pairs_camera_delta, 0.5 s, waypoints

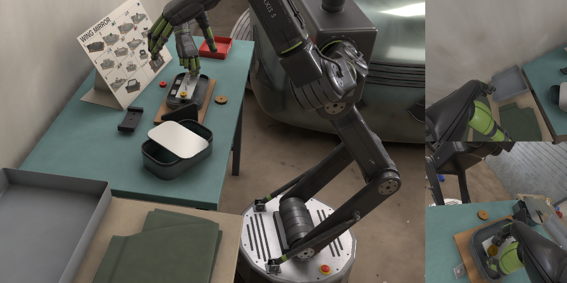R -80 -274 1745, -1 77 63, 37 59 -72, 30, tips 16 25 125, 23 70 125, 6 70 125, -10 42 58, -21 40 53. L -58 -190 923, -1 77 64, 100 -5 7, 96, tips 15 12 123, 21 -106 124, 4 -106 125, -13 -107 122, -28 -104 102. Base. Camera 1791, 1 -77 -63

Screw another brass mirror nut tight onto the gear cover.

R: position x=+1 y=+0 z=+1 rotation rx=+0.2 ry=-20.4 rz=-16.8 grip=+1 thumb thumb_x=-1 thumb_y=-1 thumb_z=+0 index index_x=+0 index_y=-1 index_z=+0 middle middle_x=+0 middle_y=+1 middle_z=+0 ring ring_x=+0 ring_y=-2 ring_z=+7 little little_x=+0 little_y=+0 little_z=+4 | L: position x=+1 y=-1 z=+0 rotation rx=+0.0 ry=-0.1 rz=+0.1 | base forward=+0 left=+0 turn_left=-0.1
